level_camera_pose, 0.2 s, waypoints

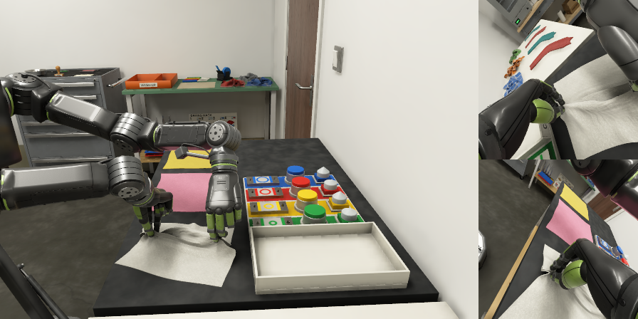R -220 467 698, 3 100 3, 11 -4 99, 0, tips 15 33 125, 23 46 124, 6 46 125, -10 43 56, -22 41 51. L -51 450 645, 6 100 -2, 7 2 100, 0, tips 18 -47 123, 24 -60 125, 6 -41 123, -11 -43 56, -22 -41 51. Base. Camera 494, -1 38 92, 100 2 0
R445617424503600503511496599000t500500500i500500500m500500500r500500500l500500500 L487613411506600498507502600000t500500500i500500500m500500500r500500500l500500500 B500500500

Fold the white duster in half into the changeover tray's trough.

R445615424503600503511496599000t501512496i499496498m499496498r499500500 Lt498494497i499506498m499501500
